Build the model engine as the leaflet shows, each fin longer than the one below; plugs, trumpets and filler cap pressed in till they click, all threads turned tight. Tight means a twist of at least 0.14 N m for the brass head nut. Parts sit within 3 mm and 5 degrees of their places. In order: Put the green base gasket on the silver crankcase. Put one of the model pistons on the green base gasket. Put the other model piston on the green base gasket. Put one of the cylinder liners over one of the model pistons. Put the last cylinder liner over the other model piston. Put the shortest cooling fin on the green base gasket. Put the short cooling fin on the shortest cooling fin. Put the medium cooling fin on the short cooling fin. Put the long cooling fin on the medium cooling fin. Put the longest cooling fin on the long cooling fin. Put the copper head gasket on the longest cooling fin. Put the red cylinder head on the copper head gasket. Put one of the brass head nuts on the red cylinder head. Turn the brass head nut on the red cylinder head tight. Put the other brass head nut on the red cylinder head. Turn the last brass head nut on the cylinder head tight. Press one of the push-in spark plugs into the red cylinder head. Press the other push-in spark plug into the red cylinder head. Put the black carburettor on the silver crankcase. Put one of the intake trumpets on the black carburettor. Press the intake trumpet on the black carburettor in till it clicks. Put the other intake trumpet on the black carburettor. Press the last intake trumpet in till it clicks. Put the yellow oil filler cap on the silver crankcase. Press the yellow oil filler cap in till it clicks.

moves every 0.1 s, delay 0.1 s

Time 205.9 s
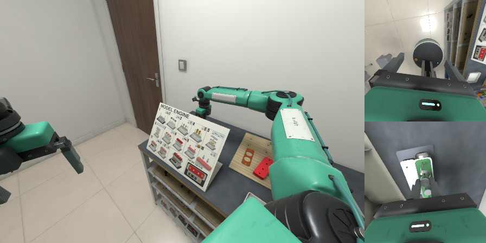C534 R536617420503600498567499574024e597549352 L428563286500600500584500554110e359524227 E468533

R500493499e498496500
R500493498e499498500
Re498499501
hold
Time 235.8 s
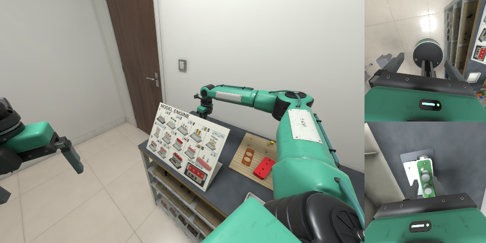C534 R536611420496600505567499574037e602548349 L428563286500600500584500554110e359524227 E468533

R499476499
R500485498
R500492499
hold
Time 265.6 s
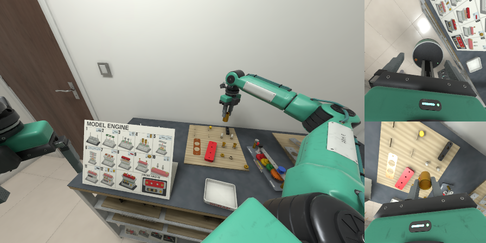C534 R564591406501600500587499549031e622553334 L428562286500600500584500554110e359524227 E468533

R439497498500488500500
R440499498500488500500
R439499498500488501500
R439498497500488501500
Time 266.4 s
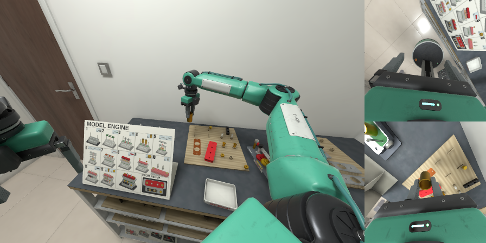C534 R510591405501600500562499578031e589543355 L428562286500600500584500554110e359524227 E468533

R440498498501488501500e446496513
R440499497501488500500e444498510
R439498497500488500500e440499507
R440498498500488501500e441500503
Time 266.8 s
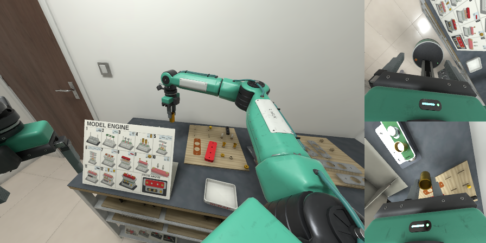C534 R483592404501600500547500588031e566541360 L429562286500600500584500554110e359524227 E468533

R445499498501489501500e444501500
R452498498501490500500
R461499499501490500500
R470503499501491501500
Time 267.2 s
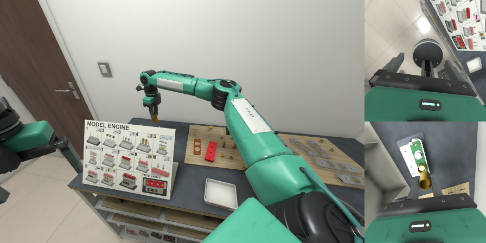C534 R458591404501600499531500595031e542541360 L429563285500600500584500554110e359524227 E468533

R477511499500495501500
R483518499
R491524499
R498524499501500500500e496510500
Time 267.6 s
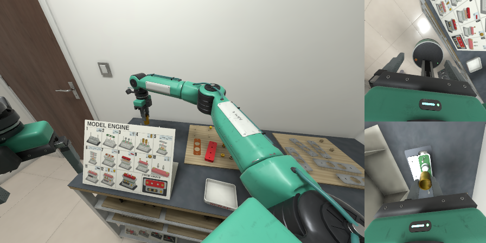C534 R447597403501600499523501597031e529545359 L429563285500600500584500554110e359524227 E468533

R502519500
R502511500
R501505499
hold
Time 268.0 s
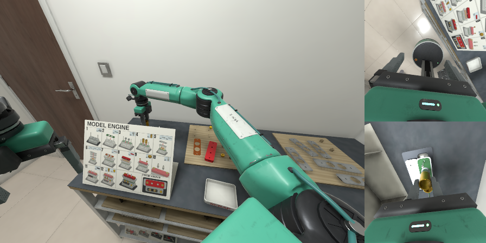C534 R446606403501600500523500597031e529548359 L429563285500600500584500554110e359524227 E468533

hold
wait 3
R502499499
R503500499
hold
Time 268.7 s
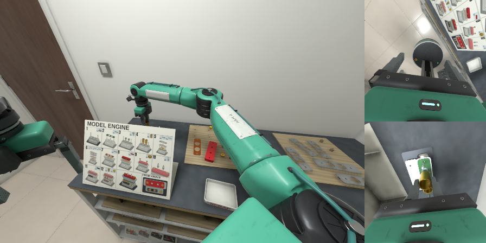C534 R446606403501600500523500597031e529549360 L429563285500600500584500554110e359524227 E468533

hold
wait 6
R500501499
R500505498
R500506498
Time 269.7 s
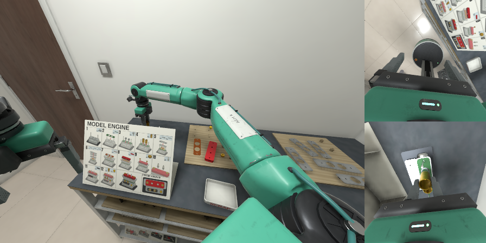C534 R447607404501600500523500597031e530549360 L429563285500600500584500554110e359524227 E468533

R501506499501500499500
R501506499502500499500
R501508499504500499500
R501509500505500499500
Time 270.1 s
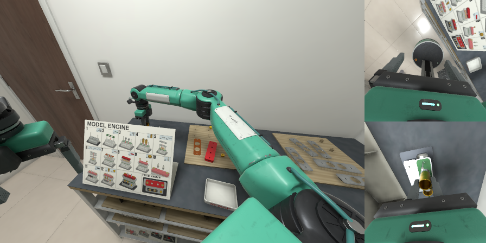C534 R446610403502600501523498597031e530551360 L429563285500600500584500554110e359524227 E468533

R501509499505500499500
R501508499
R501508500
R501504499
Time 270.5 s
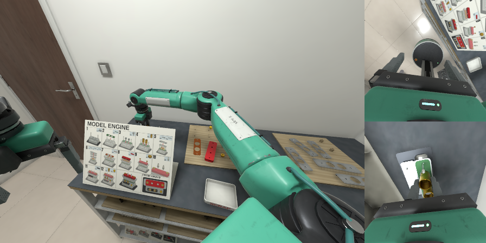C534 R446614403503600508523492597031e530552360 L429563285500600500584500554110e359524227 E468533

R500502498
R500502497
R500500496
R500498496
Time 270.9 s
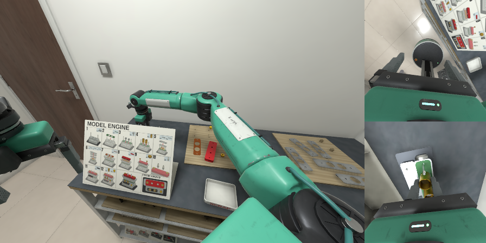C534 R446616403503600508523492597031e530553360 L429563286500600500584500554110e359524227 E468533

R500498496499500500500
R501499497496500501500
R501500499495499502500
R501501500495499501500
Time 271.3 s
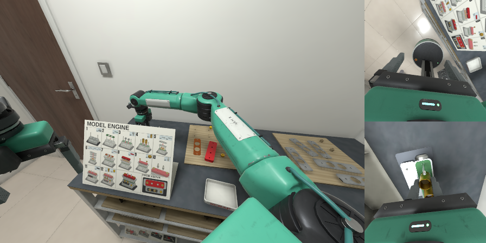C534 R446616403502600506523493597031e531553360 L429563285500600500584500554110e359524226 E468533

R501500500496500501500
R501500500
R501499500499500500500
hold
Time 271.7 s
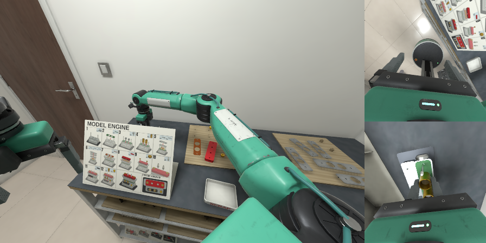C534 R446617403501600501523499597031e530555360 L429563285500600500584500554110e359524227 E468533

hold
R501500499500500500513
hold
hold
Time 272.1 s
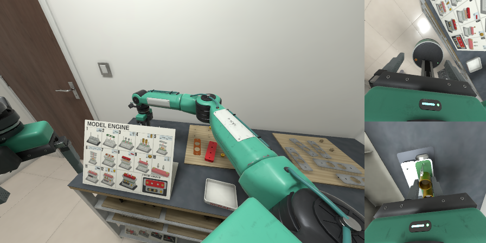C534 R446617403501600500523500597043e529555360 L429563285500600500584500554110e359524227 E468533

hold
R500498499
R500493499
R501486499e498492498
R501477499e497489498
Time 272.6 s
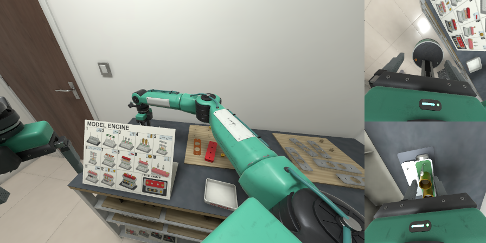C534 R446615403501600500523500597044e529554360 L429563285500600500584500554110e359524227 E468533

R500471499e496488497
R500471498e495488497
R501474499500500500516e496488497
R501481499e495493498
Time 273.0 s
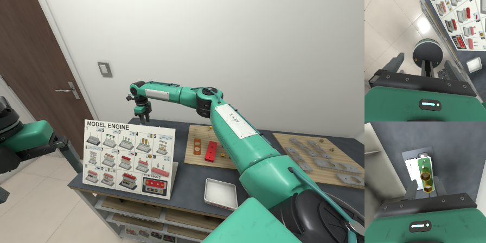C534 R446604403501600500523500597044e529548359 L429562285500600500584500554110e359524227 E468533

R501488499
R501494499
hold
hold
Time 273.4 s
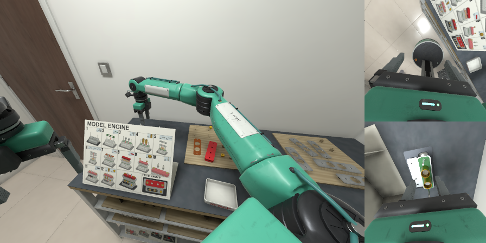C534 R446599403501600500523500597060e529546359 L429563285500600500584500554110e359524227 E468533

hold
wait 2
B499498497
B495490487
B490479473
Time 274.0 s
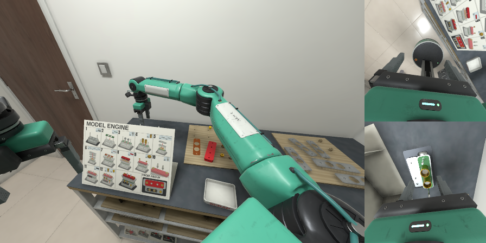C534 R447599403502600500523500597060e529546359 L429563285501600500584499554110e360524226 E468533

B484469460
B479461449
B475454439
B472449432
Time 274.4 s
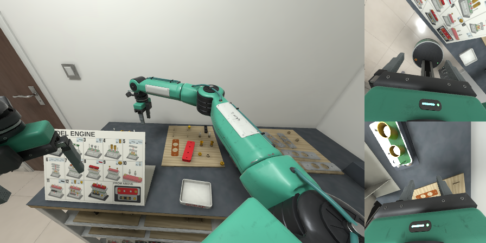C534 R447600403501600500523500597060e524545359 L429563285500600500584499554110e357523223 E468533

R500499498 B471447429
B471447428
B471449430
B473452436
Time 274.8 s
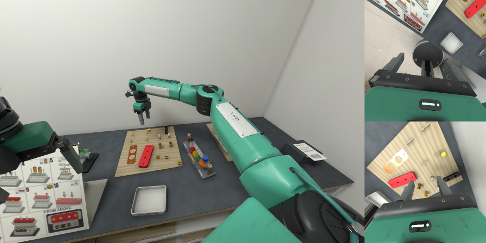C534 R446600403501600500523500597060e522545359 L429562285500600500584500554110e356524222 E468533

B478458444
B482466454
B487475466
B493485481
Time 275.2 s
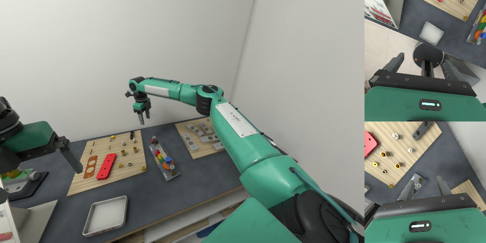C534 R446600403501600500523500597060e524546359 L428562285500600500584500554110e356524224 E468533

hold
hold
hold
hold
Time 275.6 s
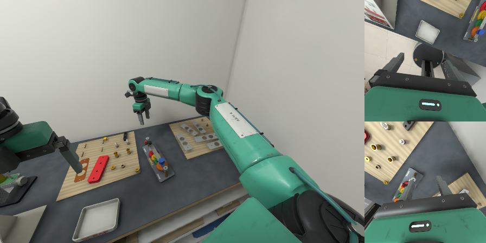C534 R446600403501600500523500597060e529546359 L428563285500600500584500554110e360524227 E468533

hold
R508499501500502500500 L502499499
R514499504500504500500
R524499508500507500500
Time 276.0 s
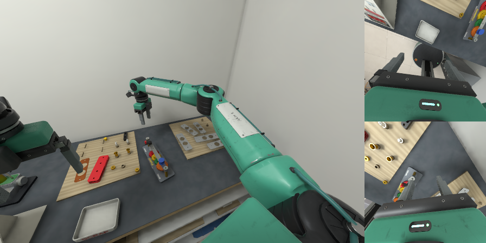C534 R448600404501600500525500597060e530546359 L429563285500600500584500554110e359524227 E468533

R535499512500510500500
R546498516500514501500e534500506
R553498520500516501500e539499504
R556499521500517500500e539501502
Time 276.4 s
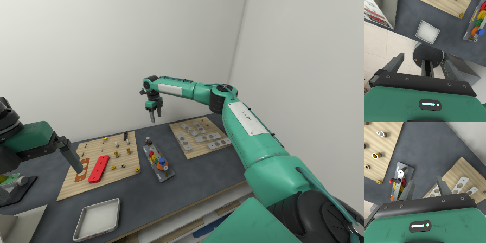C534 R465599410501600500542500591060e543546361 L429563285500600500584500554110e359524227 E468533

R557499521500518500500e537502501
R557499521500519500500e536502499
R557500521500519500500e533503498
R557502521500520500500e531505497
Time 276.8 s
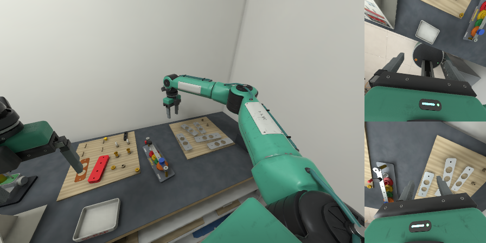C534 R490600420500600500565500576060e561546362 L429563285500600500584500554110e359524227 E468533

R556504520500520500500e528505496
R556507520500517500500e525505496
R555510520500514500500e522507496
R553516519500515500500e519509496
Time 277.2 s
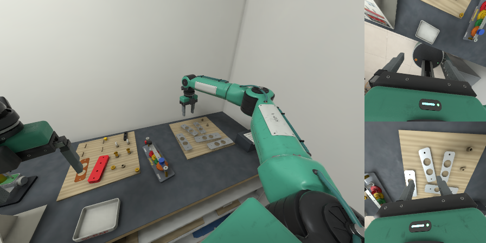C534 R515602430500600500584500555060e576547360 L428562285500600500584500554110e359524227 E468533

R549523517500516500500
R535532512500511500500
R520538507501504500500
R508536502501501499500
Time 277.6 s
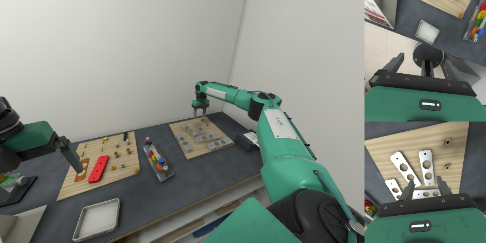C534 R533615437499600500592501538060e583553358 L428562286500600500584500554110e359524227 E468533

R502529499
R499520498
R499512499
R500504499
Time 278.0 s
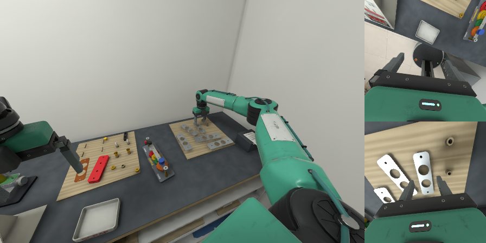C534 R534627438500600500592500538060e584559358 L428563285500600500584500554110e359524226 E468533

hold
hold
R499499498
hold
hold
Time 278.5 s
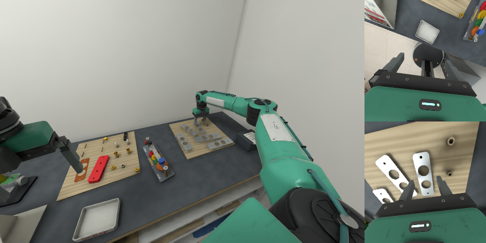C534 R534628438500600500592500538060e584559358 L428563286500600500584500554110e359524227 E468533

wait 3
R500504497
R500510496e496502501
R500512496500501499500
R500511497
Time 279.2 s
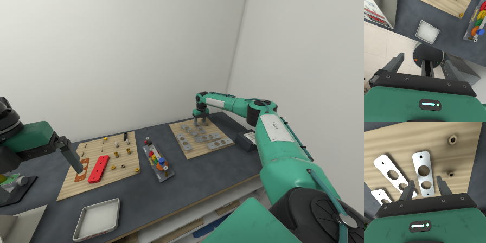C534 R534631437500600500592500538060e584560358 L428563286500600500584500554110e359524227 E468533

R500510498
R500507499
R500504498
hold
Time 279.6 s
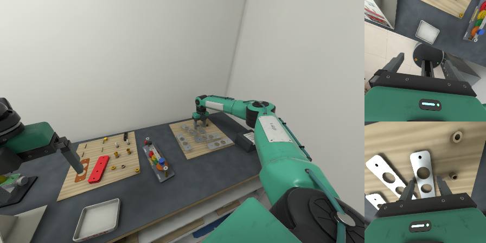C534 R534636437501600500593499537060e583562358 L428563286500600500584500554110e359524227 E468533

hold
R500498499500500500460
R500498499500500500460
R499498499500500500460
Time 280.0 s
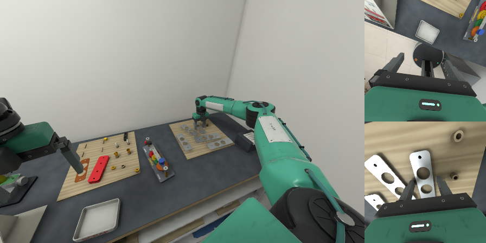C534 R534637436501600500593499537052e583562358 L428563286500600500584500554110e359524227 E468533

R499498499500500500490
R500498498500500500490
R500498498500500500490
hold
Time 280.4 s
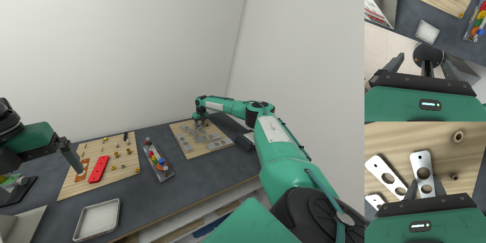C534 R534637436501600500593500537043e583562358 L428563285500600500584500554110e359524227 E468533

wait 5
R499498498
hold
hold
hold
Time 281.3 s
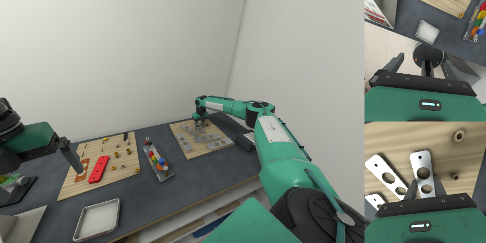C534 R534636436501600500593500537043e583562358 L428563285500600500584500554110e359524227 E468533

R500492499
R500485498
R500476498
R500467498
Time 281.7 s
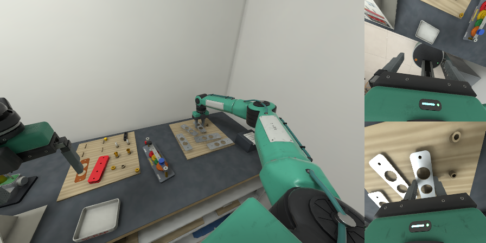C534 R534632436501600500593499537043e584561358 L428563285500600500584500554110e359524226 E468533

R495456497500499500500e497481500
R487449496500497500500
R474449493500490500500
R462455490500484500500
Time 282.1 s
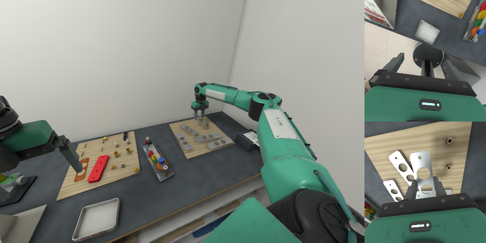C534 R530612435500600500591500541043e584553358 L428562285500600500584500554110e359524226 E468533

R451465488500480500500
R445476486500479500500e464487507
R442485485500477500500
R442491485500476500500
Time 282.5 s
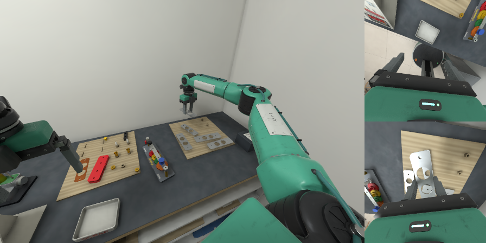C534 R508599430500600500574500567043e573547360 L428562286500600500584500554110e359524227 E468533

R446497486500477501500
R451498487501480501500
R460499490501484501500e466500502
R468499491500487500500e471499499
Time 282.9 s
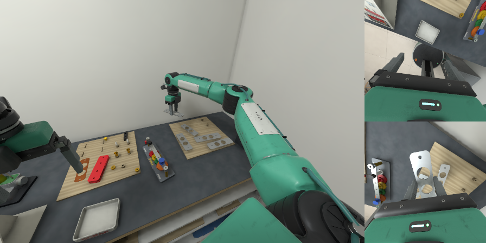C534 R485598425500600500549500587043e557546362 L429563285500600500584500554110e359524227 E468533

R479498494500491500500
R487499495500495500500
R494499497
hold
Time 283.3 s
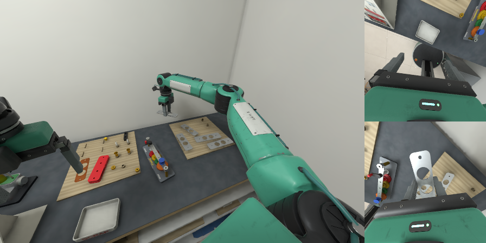C534 R477598423500600499538501593043e549546362 L429563285500600500584500554110e359524227 E468533

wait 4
R502499500
hold
hold
hold
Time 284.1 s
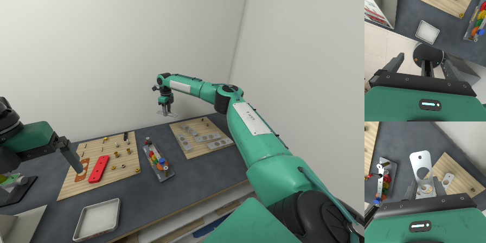C534 R477599423500600499538501592043e548546362 L429563285500600500584500554110e359524227 E468533

B501502502
B502507511
B505514523
B507522535
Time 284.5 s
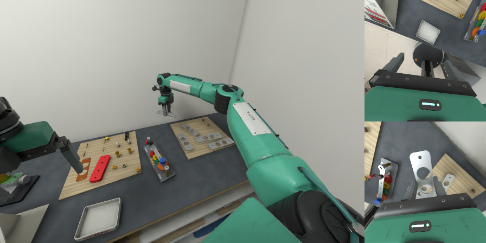C534 R476599423500600499538501592043e547546361 L428562285500600500584500554110e358524226 E468533

B509530546
B511536556
B513541564
B513544570
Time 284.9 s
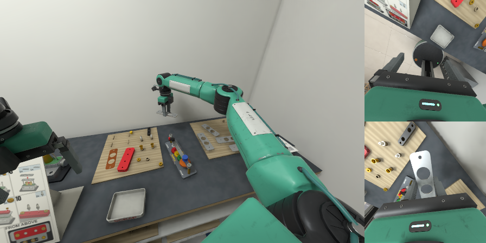C534 R476599423500600499538501592043e547546362 L428563285500600500584500554110e359524226 E468533

B513547574
B514548575
B514548575
B513546572
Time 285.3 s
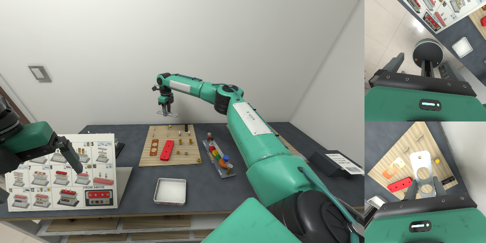C534 R477599423500600499538501592043e548546362 L429563285500600500584500554110e359524226 E468533

B512543568
B511538562
B510533553
B509527542
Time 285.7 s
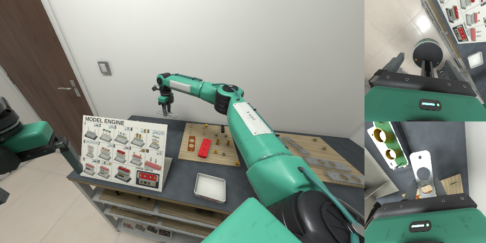C534 R477598423501600499538500592043e549546362 L429563285501600500584499554110e360524226 E468533

B507519531
R503500500500499501500 B504512520
hold
hold
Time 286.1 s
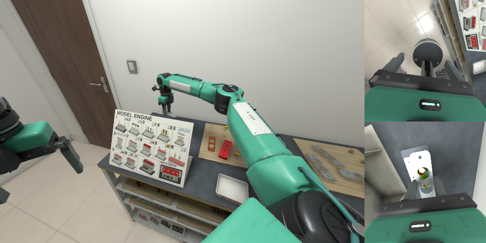C534 R477598423501600500538500593043e550546362 L429563285501600500584499554110e360524227 E468533

hold
hold
hold
hold
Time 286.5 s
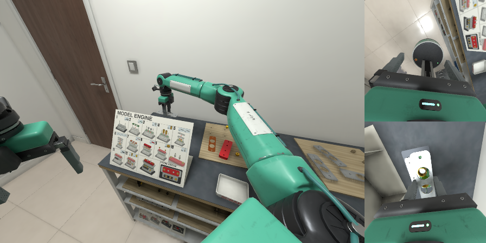C534 R477599423500600499537501593043e548546362 L429562285500600500584500554110e359524226 E468533

hold
hold
R500503498
R498507497500501500500
